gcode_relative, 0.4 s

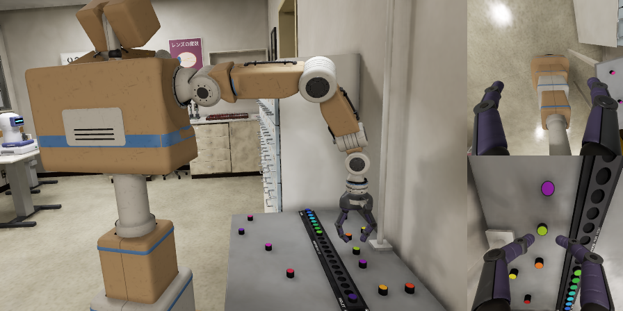R 108 -679 52, 1 1 -100, -26 97 1, 32, tips 0 -25 146, 0 24 146. L 407 48 330, 0 0 -100, 0 -100 0, 126, tips 0 75 146, 0 -74 147. Base. Camera -816 -608 523, 93 29 -22, 29 -96 -6

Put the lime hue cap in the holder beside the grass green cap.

T1 G91 G1 X-2.1 Y-3.2 Z-3.9 A-0.3 B0.2 C0.0 S32.0
T2 G91 G1 X0.0 Y0.3 Z0.0
